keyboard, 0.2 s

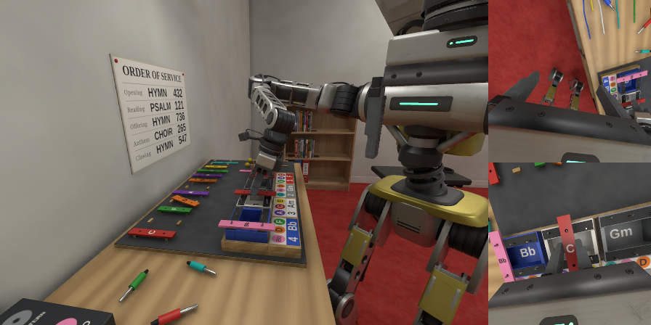R 25 260 590, -33 94 6, 18 0 98, 23. L 205 66 228, 0 100 0, -74 0 67, 110. Base. Camera 351, -1 29 96, 100 3 0

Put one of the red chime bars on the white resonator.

R> f9 j1 z10
